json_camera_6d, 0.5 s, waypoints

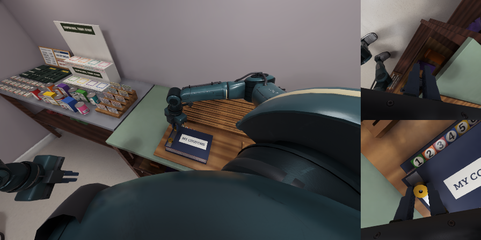R -23 41 665, 0 66 75, 73 52 -45, 23. L -378 200 431, 9 43 90, 0 -90 43, 7. Base. Head -35 49. Camera 609, 0 -66 -75
{"right": {"position": [-0.023, 0.041, 0.665], "rotation": [0.686, -0.547, 0.480, 0.728, 0.517, -0.451], "gripper": 0.023}, "left": {"position": [-0.378, 0.200, 0.431], "rotation": [-0.996, 0.043, 0.080, -0.005, -0.902, 0.433], "gripper": 0.007}, "base": [0.000, 0.000, 0.000], "head": [-0.619, 0.852]}

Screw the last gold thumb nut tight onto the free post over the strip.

{"right": {"position": [-0.024, 0.041, 0.665], "rotation": [0.690, -0.544, 0.477, 0.723, 0.520, -0.454], "gripper": 0.050}, "left": {"position": [-0.378, 0.200, 0.431], "rotation": [-0.996, 0.043, 0.080, -0.005, -0.902, 0.433], "gripper": 0.009}, "base": [0.000, 0.000, 0.000], "head": [-0.618, 0.851]}
